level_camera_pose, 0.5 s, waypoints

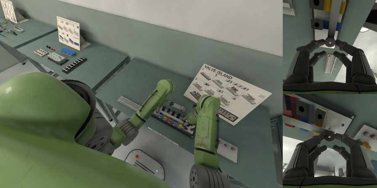R 311 681 214, -2 99 -11, 99 0 -17, 23, tips 19 -20 147, 18 19 146, -18 16 146, -18 -17 145. L 105 681 354, -10 99 4, -40 0 -91, 24, tips 18 20 147, 18 -20 147, -18 -18 146, -18 18 146. Base. Camera 780, 0 82 57, 100 0 0
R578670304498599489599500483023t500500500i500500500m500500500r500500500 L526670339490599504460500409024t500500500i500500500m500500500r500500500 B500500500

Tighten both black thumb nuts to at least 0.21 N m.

R575670305492599492569500428006t500516494i500480492m500484494r500515494 L528670341495599509413500451007t500485495i500521491m500517493r500483493
